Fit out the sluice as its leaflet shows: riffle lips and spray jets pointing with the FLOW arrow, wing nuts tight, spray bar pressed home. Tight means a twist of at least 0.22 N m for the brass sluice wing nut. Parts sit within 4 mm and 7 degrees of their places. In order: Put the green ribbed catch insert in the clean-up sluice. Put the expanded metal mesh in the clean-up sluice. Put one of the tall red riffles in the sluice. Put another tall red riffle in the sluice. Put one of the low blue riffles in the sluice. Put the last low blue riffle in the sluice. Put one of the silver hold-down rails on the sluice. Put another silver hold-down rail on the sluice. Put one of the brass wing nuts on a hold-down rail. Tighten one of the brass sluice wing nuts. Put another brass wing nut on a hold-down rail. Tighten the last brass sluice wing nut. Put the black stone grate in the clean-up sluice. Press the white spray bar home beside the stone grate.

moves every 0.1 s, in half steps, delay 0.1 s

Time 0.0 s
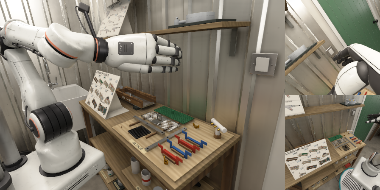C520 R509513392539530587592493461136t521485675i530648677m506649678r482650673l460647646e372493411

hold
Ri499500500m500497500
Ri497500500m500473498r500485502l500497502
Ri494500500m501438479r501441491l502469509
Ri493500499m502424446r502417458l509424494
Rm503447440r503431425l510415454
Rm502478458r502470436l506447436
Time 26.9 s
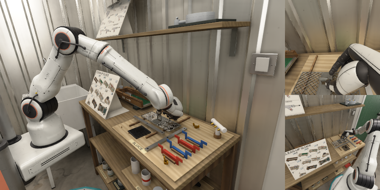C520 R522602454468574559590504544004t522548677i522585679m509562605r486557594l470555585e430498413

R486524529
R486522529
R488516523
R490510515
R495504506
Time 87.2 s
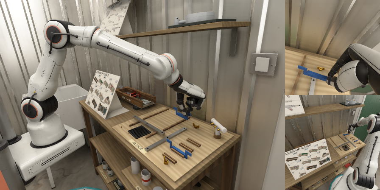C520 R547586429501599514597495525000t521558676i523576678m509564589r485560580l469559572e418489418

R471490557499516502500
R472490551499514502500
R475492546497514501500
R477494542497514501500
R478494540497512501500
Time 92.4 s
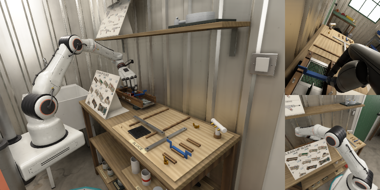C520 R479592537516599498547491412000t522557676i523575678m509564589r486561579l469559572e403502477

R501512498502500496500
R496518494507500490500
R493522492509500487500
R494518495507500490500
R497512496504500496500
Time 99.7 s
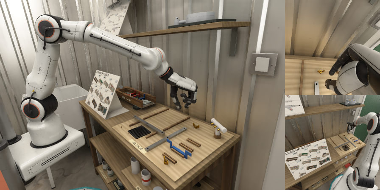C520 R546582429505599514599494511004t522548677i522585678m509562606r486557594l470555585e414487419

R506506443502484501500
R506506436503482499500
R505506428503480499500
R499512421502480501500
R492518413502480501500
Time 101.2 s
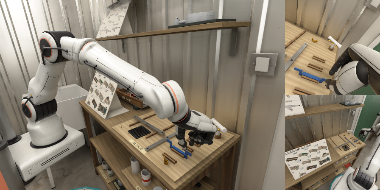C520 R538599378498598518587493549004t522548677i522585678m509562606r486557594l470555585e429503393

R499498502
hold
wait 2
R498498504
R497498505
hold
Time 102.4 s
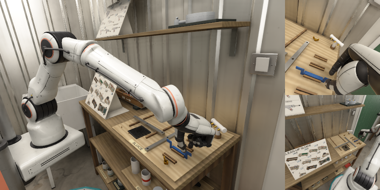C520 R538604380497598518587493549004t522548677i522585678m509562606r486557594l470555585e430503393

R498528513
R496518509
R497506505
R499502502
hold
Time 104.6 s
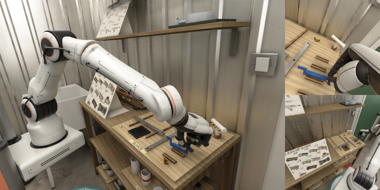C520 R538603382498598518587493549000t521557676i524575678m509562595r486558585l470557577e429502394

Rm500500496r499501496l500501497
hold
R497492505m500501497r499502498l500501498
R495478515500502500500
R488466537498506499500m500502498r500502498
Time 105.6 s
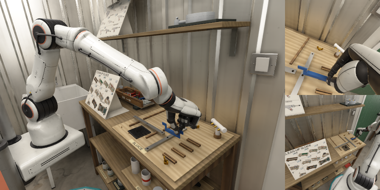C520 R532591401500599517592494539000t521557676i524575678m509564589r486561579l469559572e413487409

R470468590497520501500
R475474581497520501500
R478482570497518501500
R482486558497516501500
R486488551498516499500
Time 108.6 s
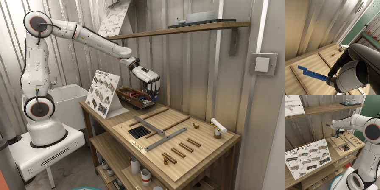C520 R510581479512599505584493446000t522557676i524575678m509564589r486561579l469559572e394481437

R471502588500534500500
R467504593500534500500
R460504594500532500500
R454506596502530501500
R450506591502528501500
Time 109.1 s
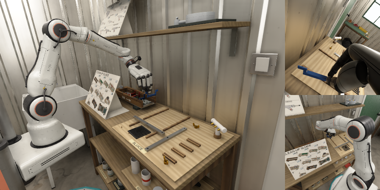C520 R501582503515599500562490422000t522557676i524575678m509564589r486561579l469559572e402488455

R448510586501522503500
R453516571501518503500
R465524552501512503500
R478526531501506503500
R490522511
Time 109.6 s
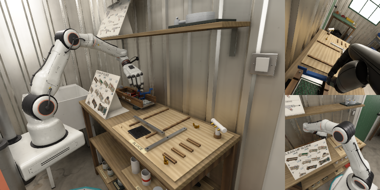C520 R489586522516599497547490412000t522557676i524575678m509564589r486561579l469559572e405497469

R498514499
R500506496502500501500
R499500497
hold
hold
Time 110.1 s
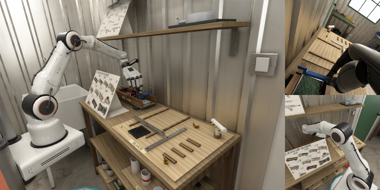C520 R489588523515599497546491412000t522557676i524575678m509564589r486561579l469559572e405497469

hold
hold
R500500496
hold
R500498496
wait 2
R498502499501500498500
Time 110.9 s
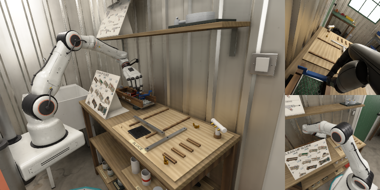C520 R489589523515599498546491412000t522557676i524575678m509564589r486561579l469559572e405497469

R496506500504500497500
R496508500
R498510499
R501510498
R503508499
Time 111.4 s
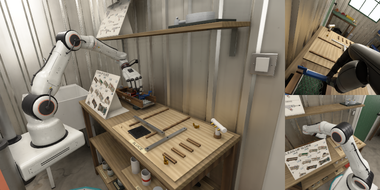C520 R488591523516599499546492412000t522557676i524575678m509564589r486561579l469559572e405497469

R503508499501500498500
R501512498502500496500
R496518496506500492500
R492522494509500487500
R494520495508498488500
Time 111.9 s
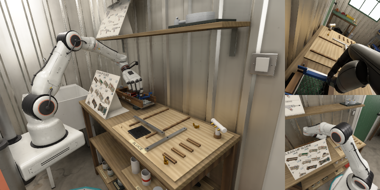C520 R489595523520598502546492411000t521557676i524575678m509564589r486561579l469559572e403496468

R497514496
R497504496501500498500
hold
hold
hold
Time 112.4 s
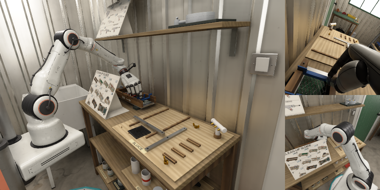C520 R488598523524597504546493411000t522557676i524575678m509564589r486561579l469559572e403495468

hold
R500502500
R500504500
R498506499
R499508497t504517494
R499510497
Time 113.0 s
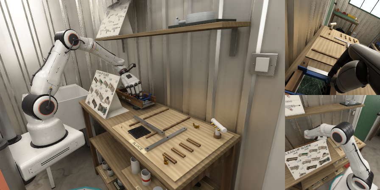C520 R488599523524597504546493411000t522557676i524575678m509564589r486561579l469559572e403496468

R499510497
R499510497
R499512497
R499510497
R498506499
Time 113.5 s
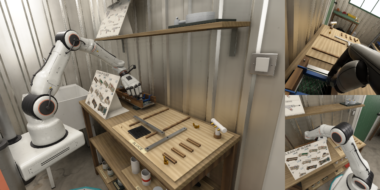C520 R488602523524597504546493411000t522557676i524575678m509564589r486561579l469559572e404496469

R499498497
hold
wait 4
R500498500t503513496i502487495
R502498501t501504499i501495499
R505496503t500499500i500501500
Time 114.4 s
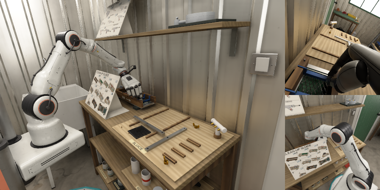C520 R488602523524597504546493411000t522556676i524576678m509564589r486561579l469559572e404497469

R507494504t500499500i500501500
Rt501498500i500501500
Rt501498500i500502500
Rt500494500i499506500m500499502r500499502l500499502
Ri499507500m500500503r500496504l500500504
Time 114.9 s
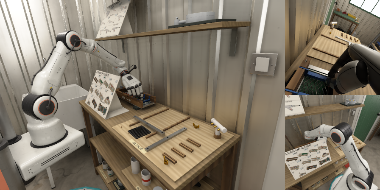C520 R489602524524597504546493411000t522552676i524579678m509564589r486560580l469559573e404497470

Ri498506500m500498510r500498508l500498504
Ri499502500m500499506r500499506l501497508
R501482498t500494500i499506500m499499509r500500504
R502462496t500489500i499511500m499500508r500500503l500501504
R507442486502492501500r500500503l501500503
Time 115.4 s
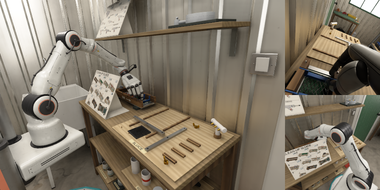C520 R490598524524597505546493411011t522543676i522589678m509562602r486558588l469556582e403496468

R515434470504480500500r500500503
R524430456504472500500m500500501r500500503
R531430448504466500500r500500503
R530440446504462497500l500500501
R529448443504462497500
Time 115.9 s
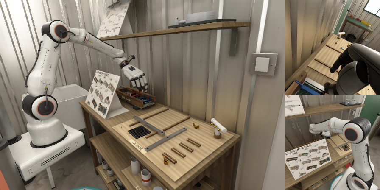C520 R496580513522597514568495427020t522538676i522595678m509562605r486557593l470556584e396484449

R525456441504462497500
R523464440504464497500
R520472438501464498500
R517480439501464498500
R514488445500466500500
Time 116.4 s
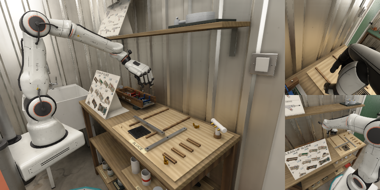C520 R503571498516596523590496456020t522538676i522595678m509562605r486557594l469556585e385478431

R513492448500468500500
R512494454502472501500
R509496460502476501500
R506498465500480500500
R505498469500484500500
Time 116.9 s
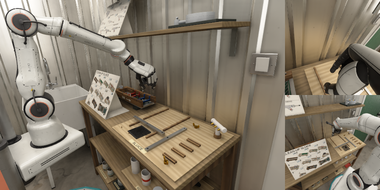C520 R506570486508596527598497481020t522538676i522595678m509562605r486557594l469556585e380478425

R503500472502486501500
R504502475502486501500
R505502476500486500500
R505502478500488500500m499500500
R503504477501488503500
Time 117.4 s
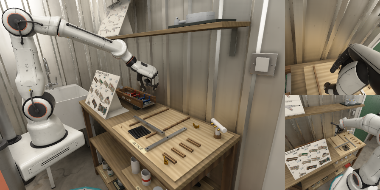C520 R507571480504596528600497494020t522538676i522595678m509562605r486557594l469556585e379478424

R502504479501488503500
R502504479502488501500i501500500
R502506479502486501500
R502508479501486503500
R502508479501488503500
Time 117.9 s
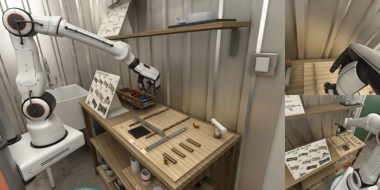C520 R508573473498596529600500508020t522538676i523595678m508562605r486557594l469556585e381478424

R503508477502488501500
R502510474503486504500
R502514474503484504500
R501516471503482504500
R500520469503482504500
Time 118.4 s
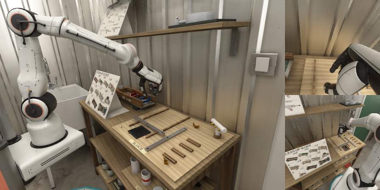C520 R508576467492595529598502521020t522538676i523595678m508562605r486557594l469556585e386478424

R501524467504482504500
R500530464504480504500
R500538460505476507500
R497548456507476508500
R497556453507476508500
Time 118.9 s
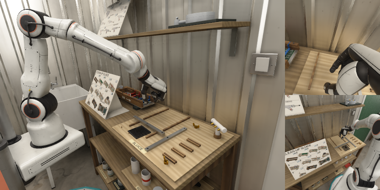C520 R508586457481593530591506541020t522538676i523595678m508562605r486557594l469556585e399481422

R495564448509474509500
R497566449510472512500
R496562455511476510500
R496552464509482509500
R496536480504490504500
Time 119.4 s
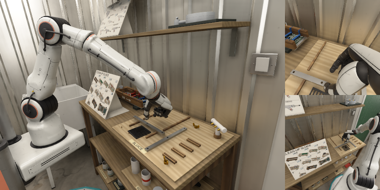C520 R506603444465588532579509561020t522538676i523595678m508562605r486557594l469556585e419490415

R497524492
R498510499
hold
hold
R497498501500498500500
hold
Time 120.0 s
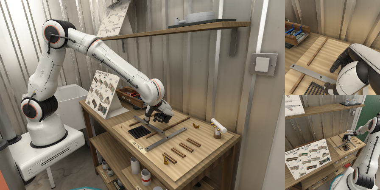C520 R506606443464588532577509563020t522538676i523595678m508562605r486557594l469556585e422492414

Rm499500500
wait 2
R497498501
R496498503m499499500
hold
Ri501500500m499500500
Rm499500500
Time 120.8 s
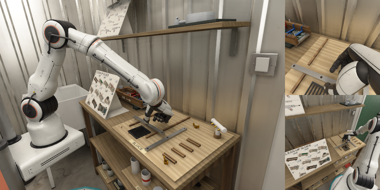C520 R506606443464588532577509563019t522538676i524595678m506562606r486557594l469556585e422492414

Ri501501500
R496504503i501501500m499500500
R490516511i501501500m499500500
R485526517m499500500
R484528519
R485526517m499500500
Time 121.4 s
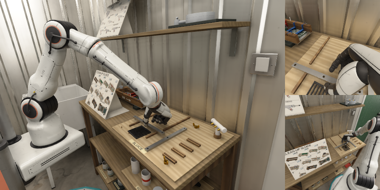C520 R504611446464588532577509563020t522538676i526595678m505562606r486557594l469556585e423492415

R488520514
R491512509i501500500
R496504504m499500500
R496502503
hold
Rm499500500
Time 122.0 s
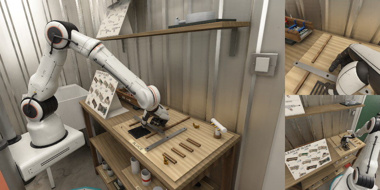C520 R502614448464588531577509563020t521538677i528595678m504562606r486557594l469556585e423492415

hold
Rt500499501
Rm499500500
Ri500501500
Rt500504500i499499500
Rt500505500i499499500
Rt500506500
Rt500506500i500498500m499500500
Rt500506500
Rt499507499m498500500
Rt499507499
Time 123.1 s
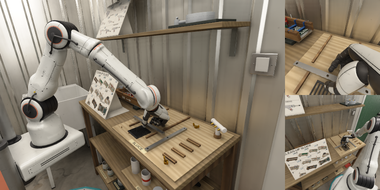C520 R502614448464588531577509563014t522542678i529594679m503562605r486557594l469556585e423492415

Rt499508499i500498500
Rt499501499
hold
Ri500498499
hold
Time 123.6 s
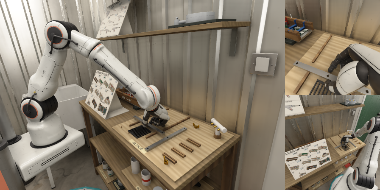C520 R502614448464588531577509563010t522545676i530591678m502561605r486557594l469556585e423492415

Rt499499500
Ri499501500
Ri499502500
hold
Rt500503500i500502500m499500500l501500499
Rt500508498i500496498m499500497r500500497l501500497
Rt500515496i501490497m499499495r500500496l501500496
Rt500516495i501488496m500499495r500500496
Rt500512496i499492498m501499495r500500496l501501496
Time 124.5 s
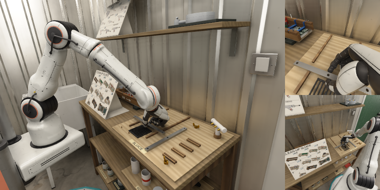C520 R502614448464588531577509563001t523551675i532587676m501561601r486558590l470556581e423492415

Ri497493498m503499495r500500496
Rt501508498i496493498m503500495r500501496l501501497
Ri497492498m503500495r500501496l500501497
R500498500i498492498m502500496r500501496l500501497
R498494499t502509497i498491497m502501496r500501496l500501497
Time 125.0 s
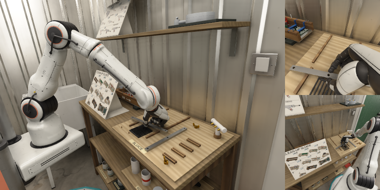C520 R502614449464588532577509563000t521553675i528588676m506560594r486558584l470558576e423492415

R498488499i498490497m502501497r499501496l500501497
R498478499t502505499i498494499m502502498r499501497l500501497
R499474502t501500500i498499500m501502498r499502498
R499476502
R497482501t501502500i500497499m500502499
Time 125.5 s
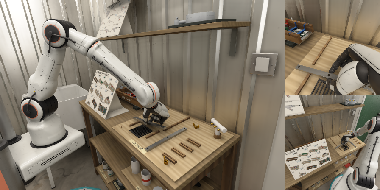C520 R502610449464588532577509563004t521551675i524589677m508563590r485560579l469559572e420490416

Rt500505499i500495498
Rt500507498i500493498m501501500
Rt500509497i500492497m501500500
Rt501510497i501490497
R500502500t501510497i502489497
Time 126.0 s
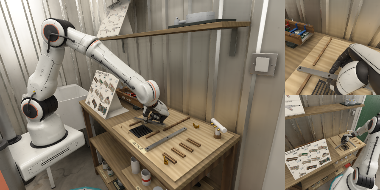C520 R502609448464588532577509563003t520552675i523588676m509564589r485561579l469559572e420490416

R500512500t501511497i502488497
R498520499t500511497
R497518501
R497514501t501507498i500493498
Rt501501500i500499500
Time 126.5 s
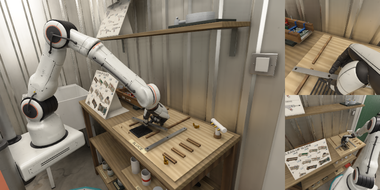C520 R502613448464588532577509563002t518552675i524587677m509564589r485561579l469559572e422492416

Rt501499500i500501500
Rt501498500i500501500
Rt501498500i500502500
Rt501497500i501502500
Rt500497500i500503500
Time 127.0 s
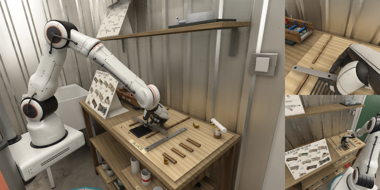C520 R502613448464588532577509563007t519549675i524590677m509564589r485561579l469559572e422492416

Rt500492500i499504500m500499505r500498503l500499502
Rt501491501i498504501m500499508r501497509l500497508
Ri498502501m500499508r501499507l500499506
R499502502t502496501m500501506r501499504l500499503
R501506503500496500500t501497501i499500500m500500503r500500503l502498504
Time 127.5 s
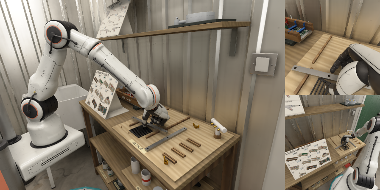C520 R502613449464588532577509563018t520540676i522595678m509563598r487558587l468557579e423492416

R502508505500494500500t501497501m500500503
Rm500500503r499500503
R499502502498498499500t500499500r499500503l500501502
Rm499500503
hold
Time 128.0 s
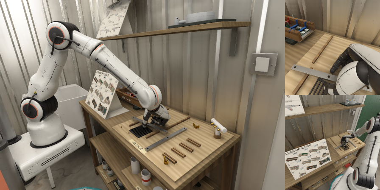C520 R503614449463588530575509565020t522537677i522593677m509563602r486558592l470556583e424493416

R497502501500496500500t499500499i500503501m500499502
R497502501500484500500i500504501r500499500
R498502504500480500500i499504501
R499502502500486500500t498500500
R497502501
